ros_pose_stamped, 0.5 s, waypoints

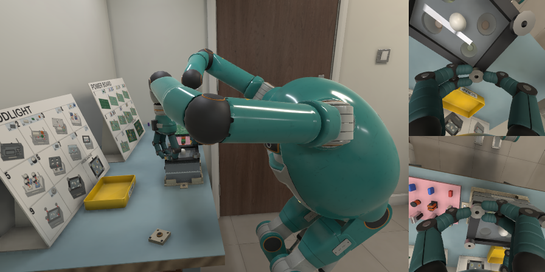R 421 -59 88, 0 0 -100, -23 97 0, 15, tips 0 -18 129, 12 15 130, -12 15 130. L 511 71 87, 0 0 -100, -56 83 0, 15, tips 0 18 130, 12 -15 130, -12 -14 130. Base. Camera 437 776 365, -6 -96 -28, -100 7 -3
right_pose: {position: {x: 0.4212, y: -0.0595, z: 0.0880}, orientation: {x: 0.118, y: -0.993, z: -0.002, w: 0.000}}
right_gripper: {position: 0.0153}
right_thumb: {thumb_x: 0.0000, thumb_y: -0.0176, thumb_z: 0.1294}
right_index: {index_x: 0.0115, index_y: 0.0150, index_z: 0.1297}
right_middle: {middle_x: -0.0115, middle_y: 0.0145, middle_z: 0.1301}
left_pose: {position: {x: 0.5109, y: 0.0712, z: 0.0873}, orientation: {x: 0.295, y: -0.956, z: 0.000, w: 0.003}}
left_gripper: {position: 0.0153}
left_thumb: {thumb_x: 0.0000, thumb_y: 0.0178, thumb_z: 0.1298}
left_index: {index_x: 0.0115, index_y: -0.0148, index_z: 0.1299}
left_middle: {middle_x: -0.0115, middle_y: -0.0145, middle_z: 0.1295}
base: {forward: 0.0000, left: 0.0000, turn_left: 0.000}

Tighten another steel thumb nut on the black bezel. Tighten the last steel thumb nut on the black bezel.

right_pose: {position: {x: 0.4209, y: -0.0584, z: 0.0874}, orientation: {x: 0.169, y: -0.986, z: -0.003, w: 0.000}}
right_gripper: {position: 0.0200}
right_thumb: {thumb_x: 0.0000, thumb_y: -0.0209, thumb_z: 0.1293}
right_index: {index_x: 0.0115, index_y: 0.0180, index_z: 0.1297}
right_middle: {middle_x: -0.0115, middle_y: 0.0178, middle_z: 0.1301}
left_pose: {position: {x: 0.5121, y: 0.0714, z: 0.0875}, orientation: {x: 0.342, y: -0.940, z: 0.000, w: 0.002}}
left_gripper: {position: 0.0200}
left_thumb: {thumb_x: 0.0000, thumb_y: 0.0210, thumb_z: 0.1302}
left_index: {index_x: 0.0115, index_y: -0.0178, index_z: 0.1300}
left_middle: {middle_x: -0.0115, middle_y: -0.0175, middle_z: 0.1296}
base: {forward: -0.0001, left: 0.0000, turn_left: 0.000}
